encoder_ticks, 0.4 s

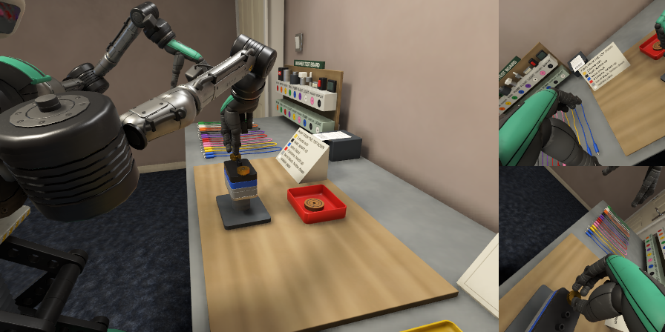R joints 103 15 -75 66 110 -78 -47, 562 62 960, 1 0 -100, -13 99 0, 8, tips 15 35 125, 24 58 126, 6 58 126, -10 40 66, -22 39 59. L joints 97 78 -50 116 82 -92 35, 489 325 1067, 0 0 -100, -100 0 0, 96, tips 15 12 123, 21 -106 124, 4 -106 125, -12 -107 122, -28 -104 102. Torso joints 167. Camera 472 -537 1165, 19 90 -39, 98 -22 -3
3217,2216,1194,2802,3299,1165,1516,8,15,35,125,24,58,126,6,58,126,-10,40,66,-22,39,59,3148,2936,1484,3365,2978,1006,2441,96,15,12,123,21,-106,124,4,-106,125,-12,-107,122,-28,-104,102,167

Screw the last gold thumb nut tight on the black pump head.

3232,2050,1211,2505,3361,932,1107,8,15,35,125,24,58,126,6,59,126,-10,40,66,-21,39,59,3152,2933,1485,3365,2977,1001,2443,96,15,12,123,21,-106,124,4,-106,125,-12,-107,122,-28,-104,102,166
